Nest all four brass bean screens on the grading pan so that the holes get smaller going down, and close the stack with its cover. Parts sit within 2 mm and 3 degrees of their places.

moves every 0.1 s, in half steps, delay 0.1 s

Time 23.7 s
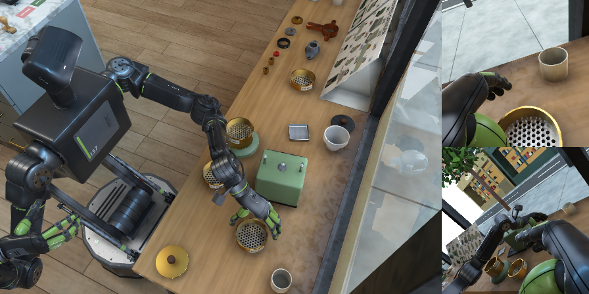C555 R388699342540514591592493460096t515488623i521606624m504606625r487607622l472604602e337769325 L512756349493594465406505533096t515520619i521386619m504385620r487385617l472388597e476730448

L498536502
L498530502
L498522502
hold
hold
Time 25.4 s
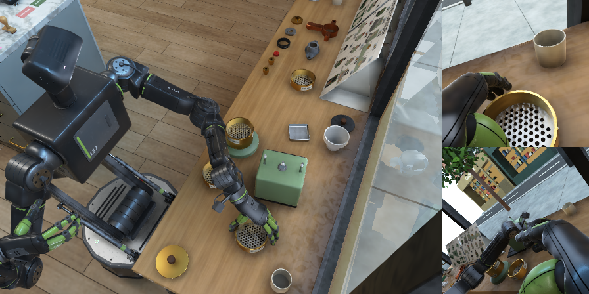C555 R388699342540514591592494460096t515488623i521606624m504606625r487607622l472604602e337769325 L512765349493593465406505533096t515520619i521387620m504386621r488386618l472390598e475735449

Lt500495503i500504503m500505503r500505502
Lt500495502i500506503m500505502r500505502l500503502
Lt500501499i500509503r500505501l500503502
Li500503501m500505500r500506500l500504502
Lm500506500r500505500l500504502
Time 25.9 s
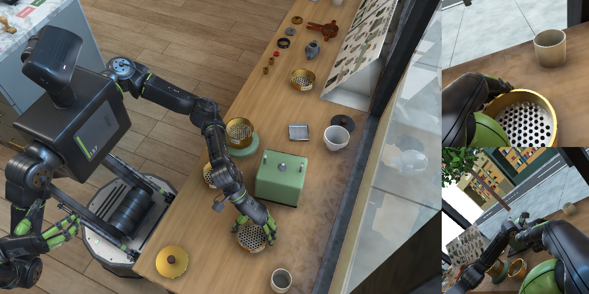C555 R388699342540514591592494460096t515488623i521606624m504606625r487607622l472604602e337768325 L512765349493593465406505533096t515515622i521393623m504394625r488395622l472400605e475735449

Li500498499m500506500r500505500
Lm500506501r500505500
Li500499500m500506501r500505500l500504502
Lt500485504i500507502r499500500l500497499
Lt501468505i499516504m500508500r500498500
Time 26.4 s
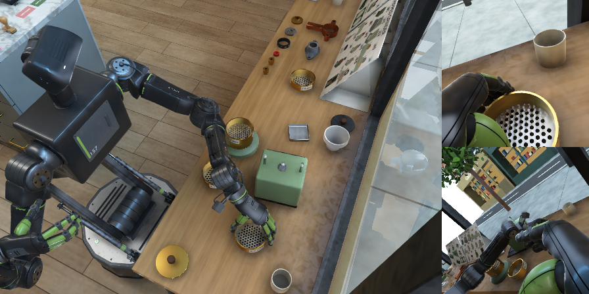C555 R388699342540514591592494460096t515488623i521606624m504606625r487607622l472604602e337769325 L512765349493593465406505533096t515517620i521393623m504402625r488403621l472405607e475735449

Lt501454503i499524504m500512500
Lm501516499
Lt500459502i499524505m501521499r500503500l500502501
hold
Li499526504
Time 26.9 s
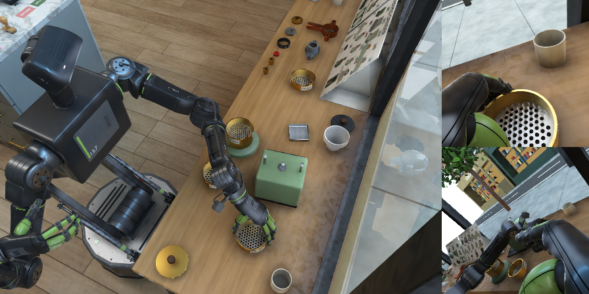C555 R388699342540514591592493460096t515488623i521606624m504606625r487607622l472604602e337769325 L512765349493593465406505533096t516508623i521396624m504399625r488402621l472402606e475735449

hold
Lt500478501i499498499m501514500r500514500
Lt500477501m501516499r499517501
Li499499500m501516500r495513502
Lt496481501i500503501m502519500r494513502
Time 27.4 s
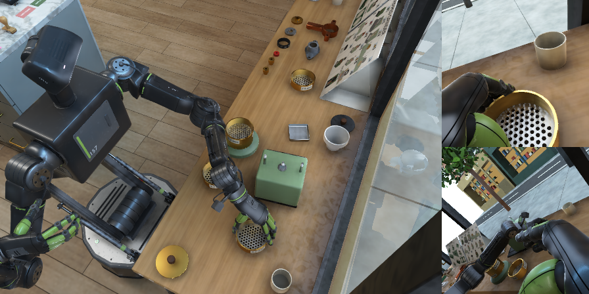C555 R388699342540514591592493460096t515488623i521606624m504606625r487607622l472604602e337769325 L512764349494593464406506533096t518507623i522392623m502399625r487405621l472404607e475735449

Lt493482501r497513502
Lt492483500m502521500r501511501
L500504500t492482500i499502501r502508501
Lt492482500m501522500r502507501
hold
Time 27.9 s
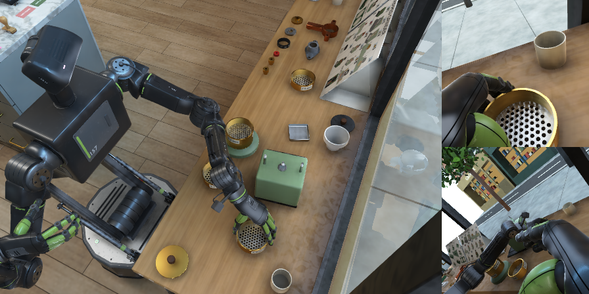C555 R388699342540514591592493460096t515488623i521606624m504606625r487607622l472604602e337769325 L512765349494593465406506533096t518505624i523391623m503397625r481407623l470405607e475734449

hold
L500486502
L498464502
L484436506498500500500
L466422516498496500500
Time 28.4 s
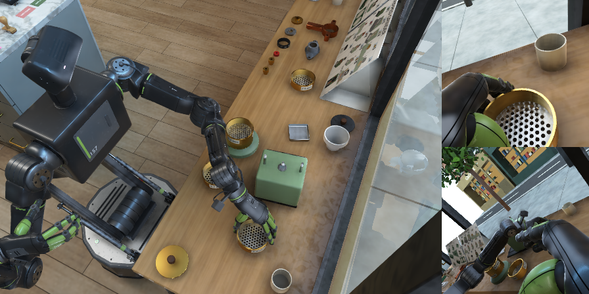C555 R388699342540514591592494460096t515488623i521606624m504606625r487607622l472604602e337769325 L512762349493593465406505533096t516505624i522390623m503397626r481406623l470405607e475733448

R498498504500500498500 L446424533500494500500e514476522
R498498504 L429436549500492500500e516480532
L427446565500490500500e515486542
L433454577500490502500
L443460589500490502500
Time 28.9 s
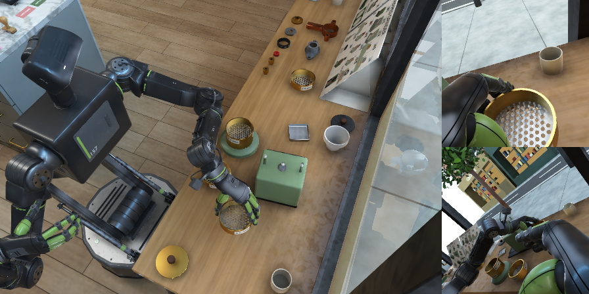C555 R388699342540514591592493460096t515488623i521606624m504606625r487607622l472604602e337769325 L497744359496593464404506526096t516505624i522390623m503397626r481406623l470405607e479728456

L455464597502490502500
L469468604502490502500
L479470606500488500500
L488472608500488500500e507474586
L496472610502488502500e505446604
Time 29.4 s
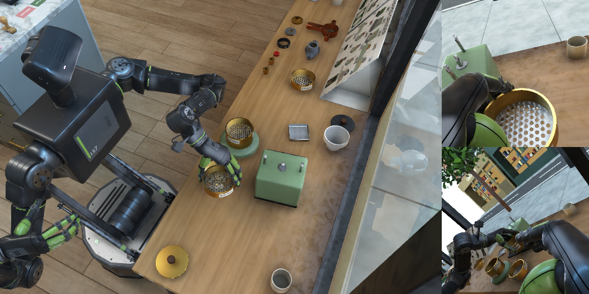C555 R388699342540514591592493460096t515488623i521606624m504606625r487607622l472604602e337769325 L486735385500593463402506516096t516505624i522390623m503397626r481406623l470405607e482727472

L506474612502488502500e494450610
L512476612500490502500e481470606
L518478610500490500500e472486608
L526480608502490500500e465488604
L531484606502490500500e455490603
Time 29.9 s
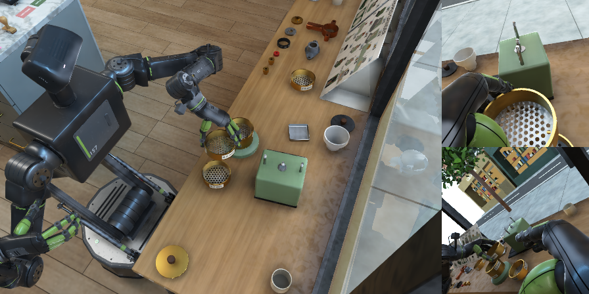C555 R388699342540514591592493460096t515488623i521606624m504606625r487607622l472604602e337769325 L488729414504593463400506506096t516505624i522390623m503397626r481406623l470405607e479718501

L535488604500490500500
L537500601500492500500
L537508593
L533522574502498500500
L527532554
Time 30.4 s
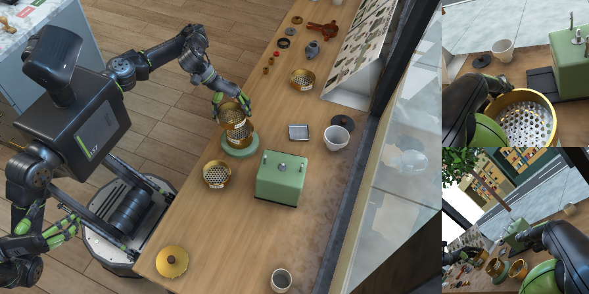C555 R388699342540514591592493460096t515488623i521606624m504606625r487607622l472604602e337769325 L498728442506593464400506499096t516505624i522390623m503397626r481406623l470405607e462716529

L518538530500498500500
L508534512
L502524502
L502514500
L500508500
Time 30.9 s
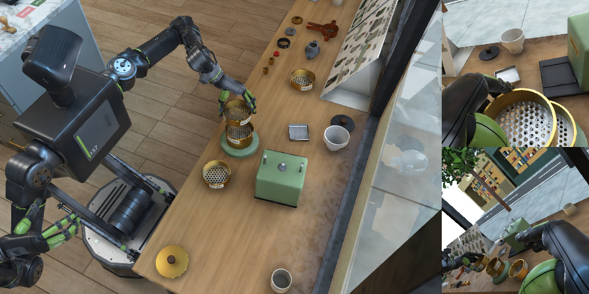C555 R388699342540514591592493460096t515488623i521606624m504606625r487607622l472604602e337769325 L502737450506593464400506498096t516505624i522390623m503397626r481406623l470405607e453715538

L500504500
hold
hold
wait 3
L500498498
hold
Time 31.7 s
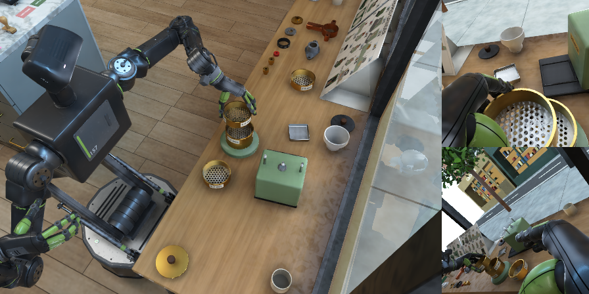C555 R388699342540514591592493460096t515488623i521606624m504606625r487607622l472604602e337769325 L502738450506593464400506497096t516505624i522390623m503397626r481406623l470405607e453715538

hold
hold
L502500486500500498500
L506502474502500498500
L506502468502500496500
L506502470502500496500
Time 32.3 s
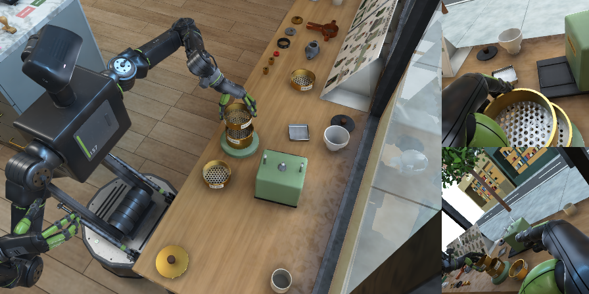C555 R388699342540514591592493460096t515488623i521606624m504606625r487607622l472604602e337769325 L502739447507593465400507498096t516505624i522390623m503397626r481406623l470405607e456717535

L504508478
L504512486
L502512494
L500508498
L500506500
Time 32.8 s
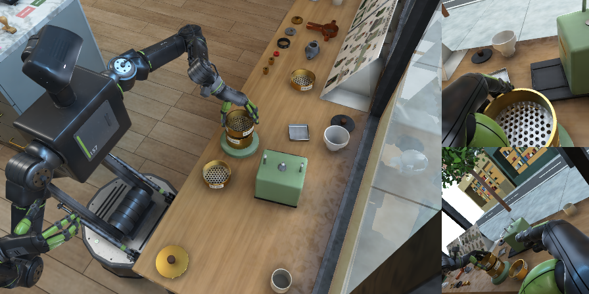C555 R388699342540514591592493460096t515488623i521606624m504606625r487607622l472604602e337769325 L504741442509594466400508498096t516505624i522390623m503397626r481406623l470405607e460720530

L500506500
L500508502
L500508502
L500508500
L500510498
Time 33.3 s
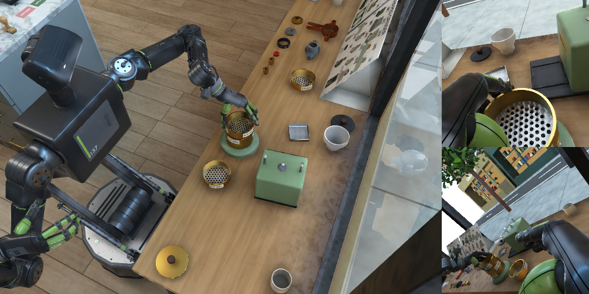C555 R388699342540514591592493460096t515488623i521606624m504606625r487607622l472604602e337769325 L503743442509593466400509498096t516505624i522390623m503397626r481406623l470405607e460720531

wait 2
L500502500t496487500i499502501m501517500r501507501
Lt499496500i500501500m500506500r500502500l501500500
Lt500501500i500499499m500499500r500499500l500499500
Lt500504500i500496498m500497500r500497500l500497499
Lt500505500i500494497m500495499r500495501l500496498
Lt499515495i499487491m501490494r501484496l501486492
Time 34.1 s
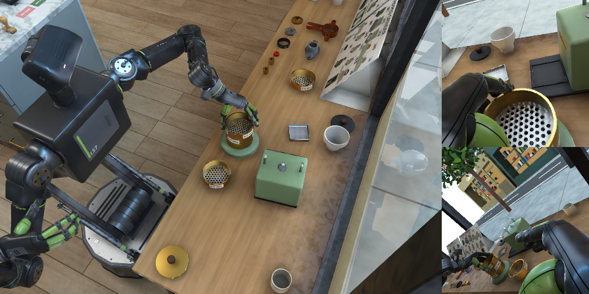C555 R388699342540514591592493460096t515488623i521606624m504606625r487607622l472604602e337769325 L503745442509593466400509498096t516508624i523389622m503395625r481404623l469404607e460720531

Lt499517492i499487490m501490494r504489496l501488493
Li499492493m501495497r505493497l502491495
Lt500503498i499505502r504495497l502497498
Lt500498501i500509506r503494497l502496497
Lt500495502
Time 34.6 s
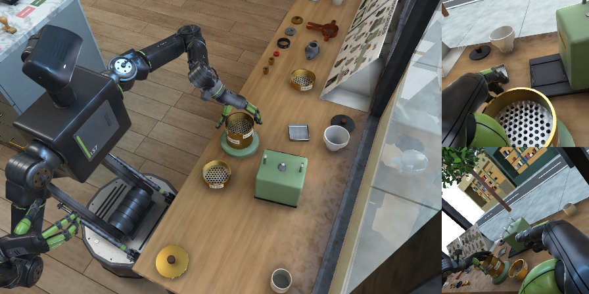C555 R388699342540514591592493460096t515488623i521606624m504606625r487607622l472604602e337769325 L503745442509593466400508498096t515525617i521378614m504385620r486390620l471391599e460720531

Li500504503
L502496500t500498500
L500484500
L500470498
L496452492500502500500
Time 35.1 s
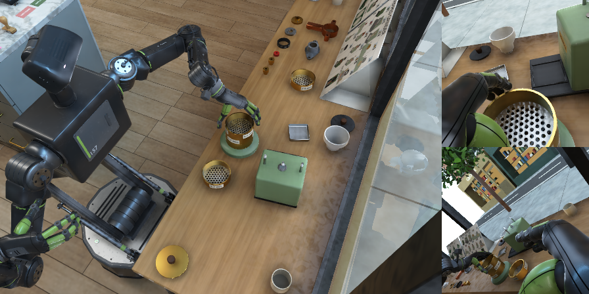C555 R388699342540514591592493460096t515488623i521606624m504606625r487607622l472604602e337769325 L503744442509594466400508498096t515520619i521386620m504385621r487385617l472388597e460720531

L492440484500504500500
L481446460502508502500
L467462434502512502500
L459488417502514502500
L459514415502514502500
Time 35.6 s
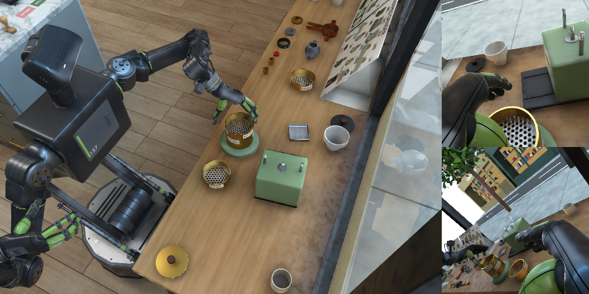C555 R388699342540514591592493460096t515488623i521606624m504606625r487607622l472604602e337769325 L499731433506594466400508503096t515520618i521386620m504385621r487385617l472388597e469720521

L459534419500514502500
L461548423500514502500e525522440
L467554434500512500500
L473554444500510500500
L479552458
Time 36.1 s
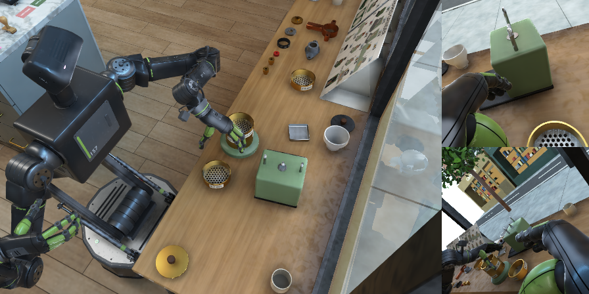C555 R388699342540514591592493460096t515488623i521606624m504606625r487607622l472604602e337769325 L488741412501594467402506516096t515520618i521386620m504385621r487385617l472388597e477725502

L484548470500504500500
L492542484500502500500
L496532494
L498518498
hold
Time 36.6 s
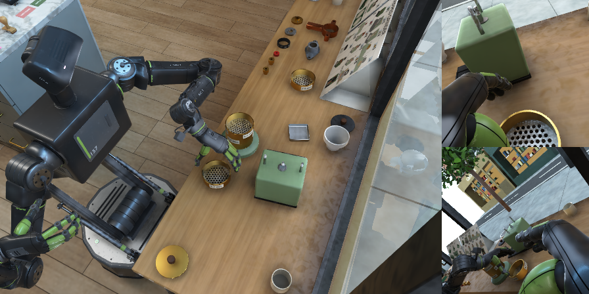C555 R388699342540514591592493460096t515488623i521606624m504606625r487607622l472604602e337769325 L484753404499594467402506520096t515520618i521386620m504385621r487385617l472388597e477733496

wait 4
L500498504
hold
hold
hold
L500516504
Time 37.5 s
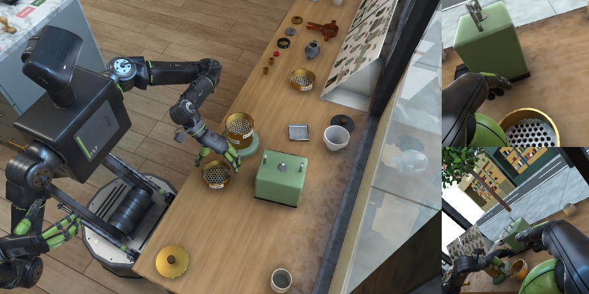C555 R388699342540514591592493460096t515488623i521606624m504606625r487607622l472604602e337769325 L484754404499594467402506520096t515520618i521386620m504385621r487385617l472388597e477733497

L500534504
L500542504500500502500
L500540504
L500534504
L500526502
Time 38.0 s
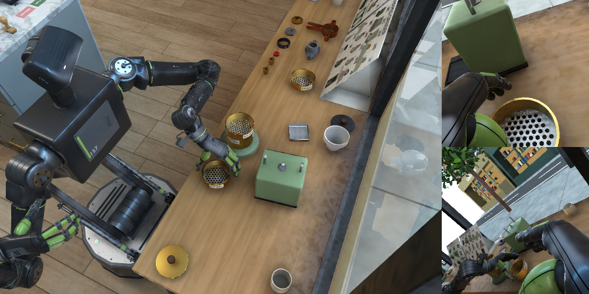C555 R388699342540514591592493460096t515488623i521606624m504606625r487607622l472604602e337769325 L484762405498594467402505520096t515520618i521386620m504385621r487385617l472388597e475737499

L500512502
L500502502
hold
hold
Lt500496502i500506503m500505503r500505503l500510507
hold
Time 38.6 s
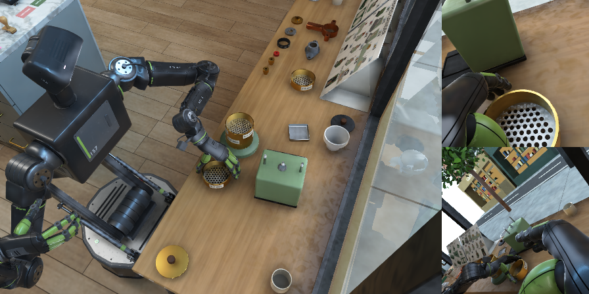C555 R388699342540514591592493460096t515488623i521606624m504606625r487607622l472604602e337769325 L484766405498594467402505520096t515520618i521386620m504385621r487385617l472388597e474739500

Lt500497502i500506503m500506503r500505503
Lt500497502i500505502m500506502r500506502l500504502
Li500504502m500505502r500506502l500504502
Lt500496502m500505501r500505501
Lt500501499i500502501m500505500r500506500l500498499
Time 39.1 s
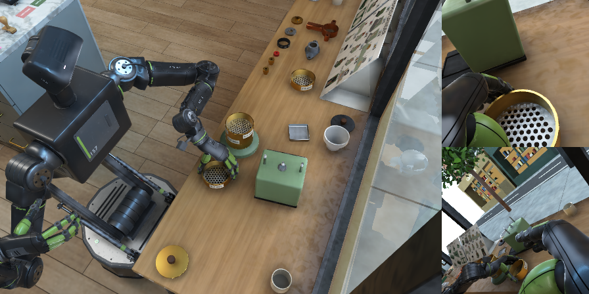C555 R388699342540514591592493460096t515488623i521606624m504606625r487607622l472604602e337769325 L484766405498594467402505520096t515516621i521394624m504394625r487394621l472400605e474739500

Li500498499m500505500r500505500
Lm500505500r500505500
Lm500506500r500506500
Lt500501500m500505500l500497498
Lm500501500r500499500
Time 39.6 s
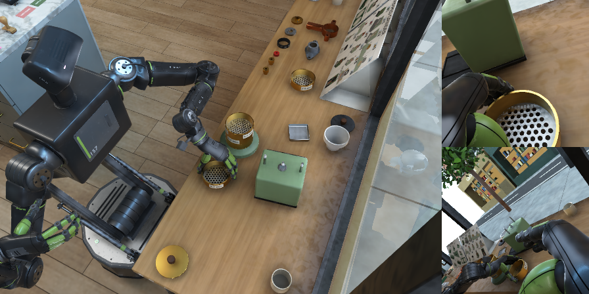C555 R388699342540514591592493460096t515488623i521606624m504606625r487607622l472604602e337769325 L484766405498594467402505520096t515516620i521392623m504402625r487403621l472398603e474739500

Lt500485504i500509503m500503501r500498500
Lt501467505i499518504m500508500
Lt501455503i499524505m500513500
Lt501461501i499521503m500517499
Lt501458501i499524504m501521498r500503500
hold
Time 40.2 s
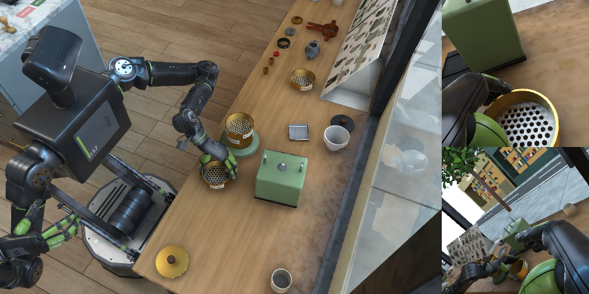C555 R388699342540514591592493460096t515488623i521606624m504606625r487607622l472604602e337769325 L484765405498594467402505520095t515509623i521397625m503401625r487402621l472395602e474739500

Lt500459501
Li499525504
Lm501522499r500507501
Lt499480501i500506501m501516500r500515500
Lt499479501i500508502m501517500r500516500
Li499509502m501518500r501514500
Lt495481501r502513500
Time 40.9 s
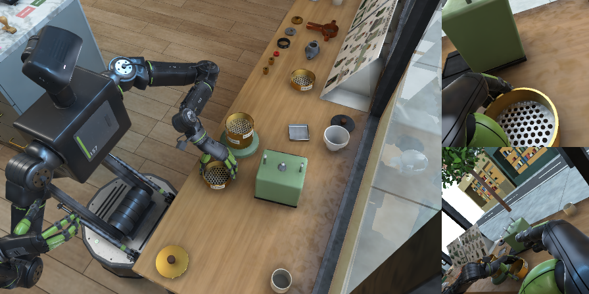C555 R388699342540514591592493460096t515488623i521606624m504606625r487607622l472604602e337769325 L484765405499594467402506520095t518507624i522394624m503399625r486406621l472395602e474739500

Lr502512500
Lt494481500m501518500
Lt493480500i500509502r503511500
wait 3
L502484500e504488498
L502464500e510474496
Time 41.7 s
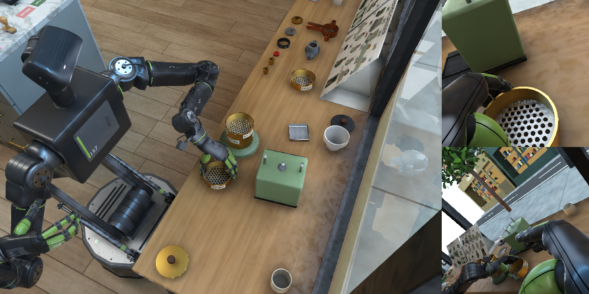C555 R388699342540514591592493460096t515488623i521606624m504606625r487607622l472604602e337769325 L484765405499594467402506519095t518506624i523394623m503398625r486405621l472395602e474739500

L500440504500498500500e514468490
L500422512500494500500
L502408522500492500500
L506402532500492500500
L511404544500490500500
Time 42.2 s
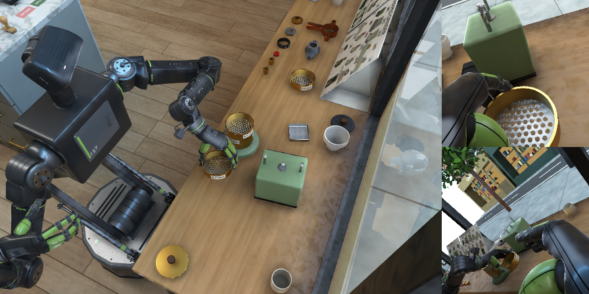C555 R388699342540514591592493460096t515488623i521606624m504606625r487607622l472604602e337769325 L484749408500594467401505516095t518505624i522393623m503398626r486405621l472395602e478730498

L515410552500490500500
L521420562500490500500e491452540
L529430572500488500500e481444560
R500498502 L535444582500488500500e469454576
L537460587500490500500e461476575
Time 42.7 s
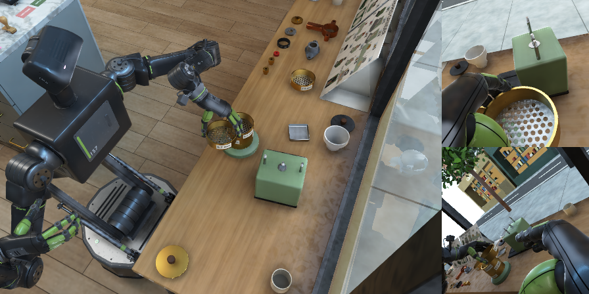C555 R388699342540514591592493460096t515488623i521606624m504606625r487607622l472604602e337769325 L490726423503594467400506506095t518505624i522393623m503398626r486405621l472395602e476717507

L539480587500492500500e453490577
L537502583500492500500
L531516568
L523526552
L516528532502498498500
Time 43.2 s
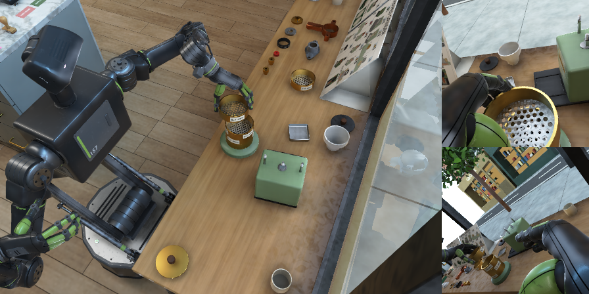C555 R388699342540514591592493460096t515488623i521606624m504606625r487607622l472604602e337769325 L499723445506594467400505498095t518505624i522393623m503398626r486405621l472395602e463714528

L510528516
L504522506500500500500
L502514502
L500506500
L500504500
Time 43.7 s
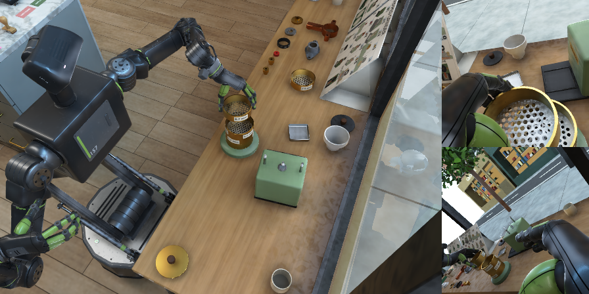C555 R388699342540514591592493460096t515488623i521606624m504606625r487607622l472604602e337769325 L502730449506594468400506498095t518505624i522393623m503398626r486405621l472395602e457715534

hold
hold
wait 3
L500498496
hold
hold
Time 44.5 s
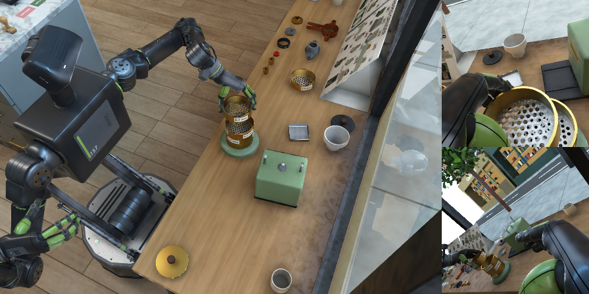C555 R388699342540514591592493460096t515488623i521606624m504606625r487607622l472604602e337769325 L502730449506594468400506498095t518505624i522393623m503398626r486405621l472395602e457715534

hold
L504498488
L506500476502500500500
L508506470
L508508472502500498500
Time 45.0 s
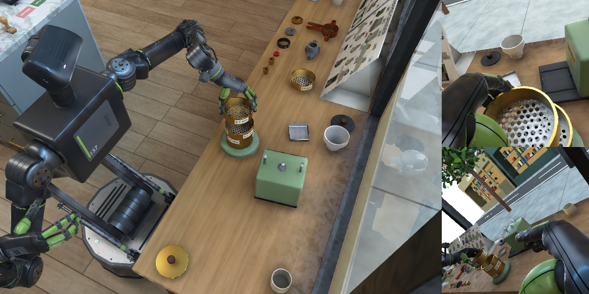C555 R388699342540514591592493460096t515488623i521606624m504606625r487607622l472604602e337769325 L502731447506595468400506498095t518505624i522393623m503398626r486405621l472395602e460716531

L504512482
L500516492
L500514498
L500508502
L500506502
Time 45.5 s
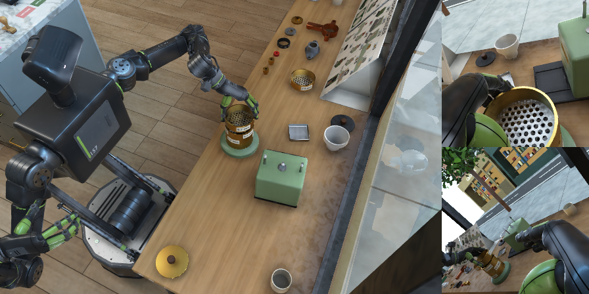C555 R388699342540514591592493460096t515488623i521606624m504606625r487607622l472604602e337769325 L504734442507595469400507498095t518505624i522393623m503398626r486405621l472395602e463718528

L500506500
L500508500
L500508500
L500508500
L500506502
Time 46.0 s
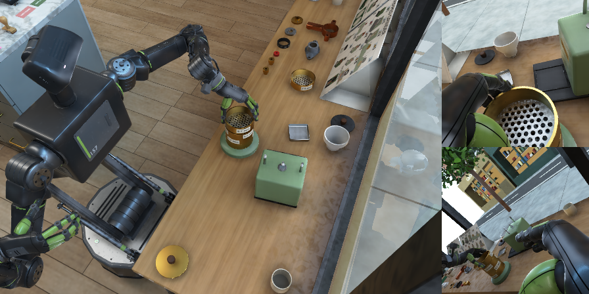C555 R388699342540514591592493460096t515488623i521606624m504606625r487607622l472604602e337769325 L504737442507595469400507498095t518505624i522393623m503398626r486405621l472395602e463718528

L500504502
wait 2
Lt497491501i500505502m500510501r501506500
Lt500501500i500501500m500501500r500501500
Lt500502500i500498499m500498500r500498500l500498499
Lt500504500i500497498m500496499r500496500l500495497
Lt499510498i499489493m500490496r500485498l500491493
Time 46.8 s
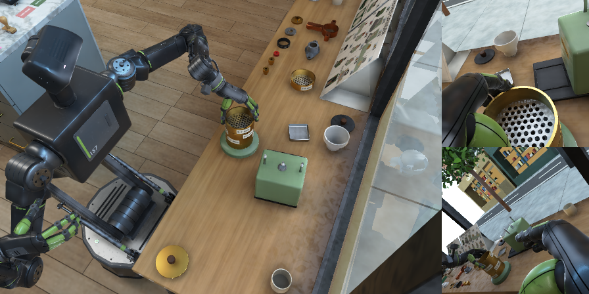C555 R388699342540514591592493460096t515488623i521606624m504606625r487607622l472604602e337769325 L504738443507595469400507498096t519508624i523392622m504396625r486403621l472394601e462718529

Lt498515493i499486490m500489494r501481495l501494495
Lt497515491i499491494m500493496r501486496l500497498
Lt498507496i499500501
Lt499498500i499506505l499499499
Li499507505
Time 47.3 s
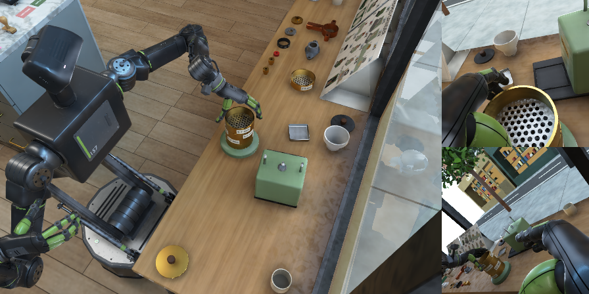C555 R388699342540514591592493460096t515488623i521606624m504606625r487607622l472604602e337769325 L504738443507595469400507498096t516525616i522379614m503385620r487385617l472388597e462718529

Lt500497500r500501500
hold
L500490500
L500476500
L504456502500498500500
